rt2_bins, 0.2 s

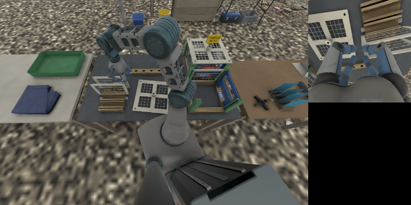R 505 184 972, -1 0 -100, 98 22 -1, 28, tips 0 -23 157, 24 0 158, 0 24 158, -24 0 157. Base. Camera -2 142 1534, 41 -15 -90, -34 -94 0

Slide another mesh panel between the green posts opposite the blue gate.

0 144 169 128 128 129 146 210 128 128 128 128 128 128 128 128 128 128 128 128 128 128 128
